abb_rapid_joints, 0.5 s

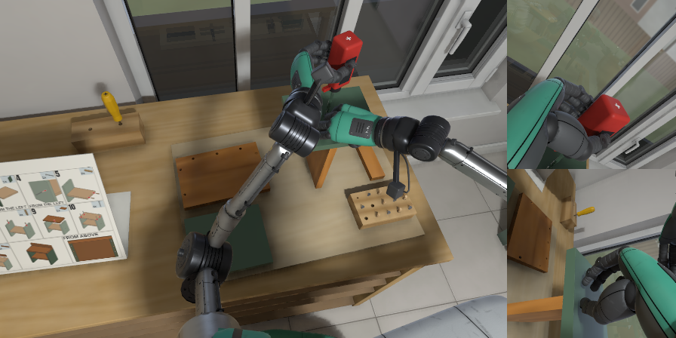R joints 89 34 -75 99 80 -43 -29, 553 59 248, 54 20 -82, 2 97 26, 15, tips 14 32 124, 24 62 125, 6 62 125, -10 40 66, -21 39 59. L joints 55 18 -23 113 14 -71 103, 615 72 409, 63 -74 -23, -77 -64 -6, 36, tips 21 -21 125, 22 -72 125, 4 -72 124, -12 -72 121, -28 -67 109. Torso joints 276. Base. Camera 82 187 880, 50 4 -87, 10 -99 1
T_ROB_R: MoveAbsJ [89.1,33.5,-74.5,98.7,80.4,-43.0,-29.4], vmax, fine, tool0;
T_ROB_R: g_MoveTo 15.3;
T_ROB_R: Set_thumb [13.5,31.8,124.1];
T_ROB_R: Set_index [23.8,62.1,125.0];
T_ROB_R: Set_middle [6.2,62.0,125.3];
T_ROB_R: Set_ring [-9.6,40.3,66.3];
T_ROB_R: Set_little [-21.3,38.8,59.4];
T_ROB_L: MoveAbsJ [55.1,18.3,-23.3,112.5,13.6,-71.3,103.3], vmax, fine, tool0;
T_ROB_L: g_MoveTo 35.7;
T_ROB_L: Set_thumb [21.3,-21.3,124.7];
T_ROB_L: Set_index [22.1,-72.0,125.2];
T_ROB_L: Set_middle [4.2,-71.9,124.5];
T_ROB_L: Set_ring [-12.4,-71.9,121.1];
T_ROB_L: Set_little [-28.0,-67.5,108.9];
Set_torso [276.4];
Set_base [0.0,0.0,0.0];

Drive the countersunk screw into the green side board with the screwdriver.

T_ROB_R: MoveAbsJ [88.6,33.3,-74.8,97.9,80.9,-42.9,-29.8], vmax, fine, tool0;
T_ROB_R: g_MoveTo 21.7;
T_ROB_R: Set_thumb [23.6,24.9,125.8];
T_ROB_R: Set_middle [6.4,62.5,125.9];
T_ROB_R: Set_ring [-9.6,40.3,66.4];
T_ROB_R: Set_little [-21.1,38.9,59.3];
T_ROB_L: MoveAbsJ [54.8,18.3,-23.4,111.6,14.7,-71.2,102.8], vmax, fine, tool0;
T_ROB_L: g_MoveTo 21.1;
T_ROB_L: Set_thumb [19.4,-58.8,109.8];
T_ROB_L: Set_index [20.9,-50.8,119.2];
T_ROB_L: Set_middle [5.1,-61.4,121.7];
T_ROB_L: Set_ring [-11.7,-67.7,120.5];
T_ROB_L: Set_little [-27.5,-67.7,108.9];
Set_base [-0.1,0.1,0.0];
